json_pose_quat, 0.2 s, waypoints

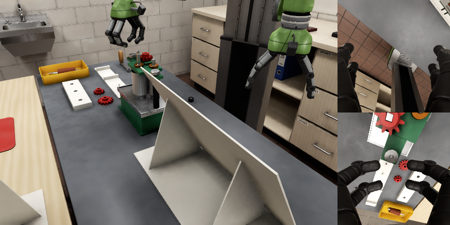R 523 -170 1087, 0 0 -100, 100 4 0, 38, tips 19 -27 131, 18 27 131, -18 27 131, -18 -27 130. L 455 337 1059, 0 0 -100, 32 -95 0, 126, tips 18 74 147, 18 -74 147, -18 -74 147, -18 74 147. Base. Camera 1094 508 1345, -65 -56 -52, -65 76 -1
{"right": {"position": [0.523, -0.170, 1.087], "rotation": [0.000, -0.691, -0.723, -0.002], "gripper": 0.038, "thumb": [0.019, -0.027, 0.131], "index": [0.018, 0.027, 0.131], "middle": [-0.018, 0.027, 0.131], "ring": [-0.018, -0.027, 0.130]}, "left": {"position": [0.455, 0.337, 1.059], "rotation": [0.001, 0.987, 0.162, -0.001], "gripper": 0.126, "thumb": [0.018, 0.074, 0.147], "index": [0.018, -0.074, 0.147], "middle": [-0.018, -0.074, 0.147], "ring": [-0.018, 0.074, 0.147]}, "base": [0.000, 0.000, 0.000]}

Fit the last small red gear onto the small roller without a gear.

{"right": {"position": [0.532, -0.210, 1.052], "rotation": [0.001, -0.598, -0.802, -0.002], "index": [0.018, 0.027, 0.130]}, "left": {"rotation": [0.000, 0.987, 0.162, -0.001]}}
